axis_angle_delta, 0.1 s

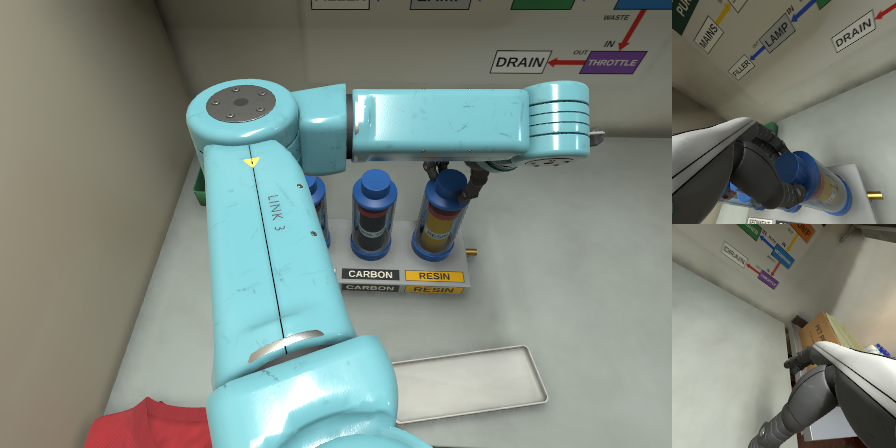R 460 -106 257, 0 0 -100, 100 0 0, 96, tips 15 -12 123, 21 106 124, 4 106 125. L 490 329 216, 1 0 -100, -51 -86 0, 41, tips 15 -18 124, 21 -75 125, 4 -74 125. Base. Camera 71 256 671, 48 32 -82, 53 -85 -2

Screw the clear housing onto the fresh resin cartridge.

right position: 0.0 0.0 0.0
left position: -0.1 -0.1 0.0; rotation: 0.00 0.00 -1.00 0.5; gripper: 2.4; thumb: 0.0 -0.5 -0.1; index: 0.0 0.3 0.0; middle: 0.0 0.1 0.0
base: 0.0 0.0 0.0
